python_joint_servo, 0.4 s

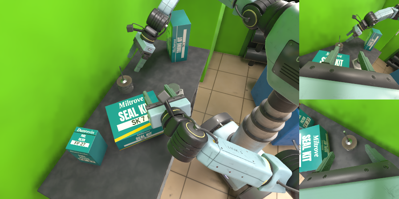R joints -9 102 -4 117 -114 45 51, 450 -466 154, 60 -8 -80, -13 -99 -1, 95. L joints 61 -4 -40 66 -83 69 -54, 494 -176 265, -16 -95 -26, -99 17 0, 60. Torso joints 229. Camera 658 139 700, -24 -55 -80, -87 48 -7
right.servo_j([-0.161, 1.777, -0.072, 2.049, -1.997, 0.781, 0.884])
right.gripper.move(0.095)
left.servo_j([1.069, -0.064, -0.703, 1.149, -1.448, 1.200, -0.945])
left.gripper.move(0.060)
torso.move(0.229)

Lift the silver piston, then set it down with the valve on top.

finish()
